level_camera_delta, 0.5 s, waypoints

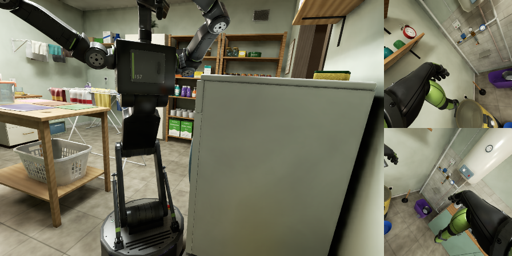R -406 -299 572, 4 97 -24, 9 -24 -97, 96, tips 15 -12 123, 21 106 124, 4 106 125, -13 107 122, -28 104 102. L -78 -165 431, 7 93 -35, -12 36 93, 70, tips 15 -4 124, 21 -90 125, 4 -89 125, -12 -90 122, -26 -88 110. Camera 1135, 1 24 97, 100 -6 0

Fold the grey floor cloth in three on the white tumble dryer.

R500500500 L666489573478471499499t500500500i500500500m500500500r500500500l499497499
